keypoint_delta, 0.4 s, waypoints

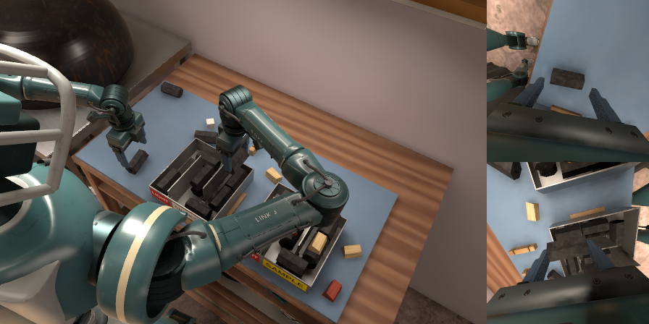R -8 800 611, 0 100 0, -55 0 -83, 70. L -312 865 680, 0 100 0, 38 0 93, 87. Base. Camera 944, 1 80 60, 100 -1 0

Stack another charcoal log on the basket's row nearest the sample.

R500502500497499496502499505 L500503499500499501500499500 B500500500
